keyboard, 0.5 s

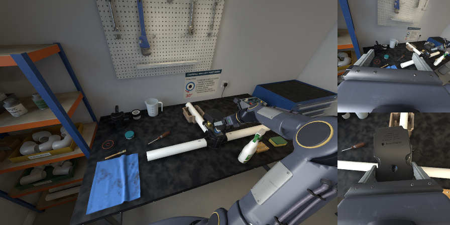R 332 480 541, -28 76 59, 91 1 42, 97. L -424 239 135, 27 19 95, 96 -10 -25, 110. Base. Camera 743, 0 60 80, 100 0 0

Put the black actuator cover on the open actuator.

R> d10 f41 w35 e8 x10
